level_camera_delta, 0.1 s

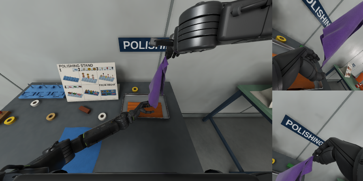R 131 181 358, 1 93 38, 24 -37 90, 0, tips 12 33 105, 19 43 106, 2 40 106, -11 38 102, -23 39 92. L 101 499 301, 100 8 -4, -4 0 -100, 40, tips 13 -13 104, 18 -66 105, 4 -66 105, -11 -66 102, -23 -68 92. Base. Head 0 48. Camera 628, 0 74 67, 100 0 0

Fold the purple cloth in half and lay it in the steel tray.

R500500500t502516494i498491496m501496498r500500500l500500500 L517500499500500500501t500500500i500499500m500500500r500500500 B500500500
